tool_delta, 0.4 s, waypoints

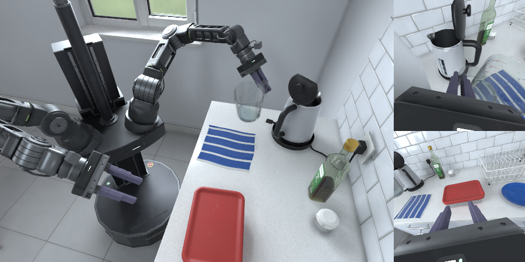R -187 570 332, 84 53 -9, -11 0 -99, 48. L 278 586 807, 52 68 -51, -80 20 -56, 9. Camera 1693, -2 72 70, 100 2 0

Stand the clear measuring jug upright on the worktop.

R500500500500500500500 L493583543479505496491
